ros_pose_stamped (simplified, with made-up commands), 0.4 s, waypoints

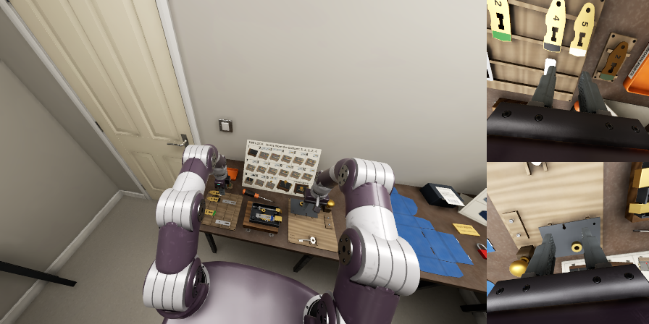R 496 -212 1021, 1 0 -100, -2 100 0, 42. L 531 249 981, -1 -2 -100, 100 5 -1, 36. Base. Camera 24 18 1749, 69 15 -70, 22 -98 0
right_pose: {position: {x: 0.4959, y: -0.2125, z: 1.0213}, orientation: {x: -0.011, y: 1.000, z: 0.001, w: 0.004}}
right_gripper: {position: 0.0422}
left_pose: {position: {x: 0.5315, y: 0.2487, z: 0.9812}, orientation: {x: 0.690, y: 0.724, z: -0.011, w: 0.004}}
left_gripper: {position: 0.0362}
base: {forward: 0.0000, left: 0.0000, turn_left: 0.000}

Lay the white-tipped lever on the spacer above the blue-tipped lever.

right_pose: {position: {x: 0.4960, y: -0.2123, z: 1.0213}, orientation: {x: -0.011, y: 1.000, z: 0.001, w: 0.003}}
left_pose: {position: {x: 0.5436, y: 0.2769, z: 0.9442}, orientation: {x: 0.688, y: 0.725, z: -0.002, w: 0.002}}
